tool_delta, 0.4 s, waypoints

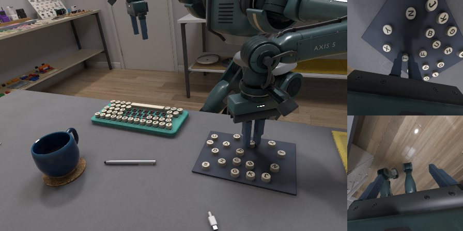R -157 198 984, 0 100 0, -41 0 91, 110. L 151 361 447, 0 100 0, -98 0 -18, 15. Base. Camera 385, -5 52 85, 99 10 0

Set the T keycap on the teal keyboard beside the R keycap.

L498503480500500503485 B500500500
